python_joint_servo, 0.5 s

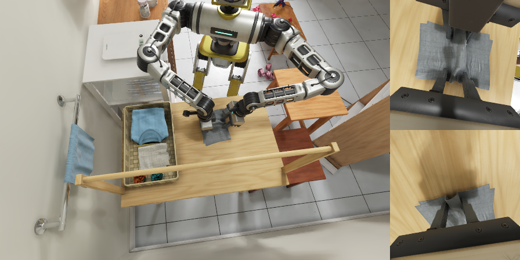R joints 94 10 -108 84 -81 70 -41, 443 16 15, -2 7 -100, -93 -38 0, 34. L joints 90 50 -107 120 80 -50 4, 399 98 17, 16 -40 -90, -93 -37 0, 34. Torso joints 282. Base. Camera 829 60 885, -38 -10 -92, -26 97 0
right.servo_j([1.647, 0.176, -1.883, 1.466, -1.414, 1.229, -0.710])
right.gripper.move(0.034)
left.servo_j([1.572, 0.869, -1.866, 2.089, 1.392, -0.874, 0.066])
left.gripper.move(0.034)
torso.move(0.282)
base.move(0.000, 0.000, 0.000)

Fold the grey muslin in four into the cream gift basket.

right.servo_j([1.638, 0.171, -1.884, 1.447, -1.415, 1.225, -0.723])
right.gripper.move(0.026)
left.servo_j([1.566, 0.864, -1.868, 2.069, 1.403, -0.875, 0.046])
left.gripper.move(0.027)
